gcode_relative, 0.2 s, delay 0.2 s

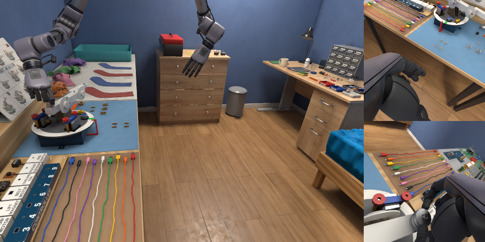R 456 -424 189, -3 0 -100, 90 43 -3, 14, tips 16 26 106, 23 66 110, 5 44 66, -12 42 59, -28 39 53. L 180 210 268, -53 -26 -81, -77 55 32, 96, tips 15 12 123, 26 -105 124, 5 -106 125, -16 -106 122, -40 -102 103. Base. Camera 1363 -75 568, -87 19 -46, 19 98 5

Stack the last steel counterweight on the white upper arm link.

T1 G91 G1 X0.0 Y0.0 Z0.0 A0.0 B0.0 C0.0 S20.2
T1 M100 (thumb) -0.2 -3.9 0.9
T1 M100 (index) 0.1 3.1 0.0
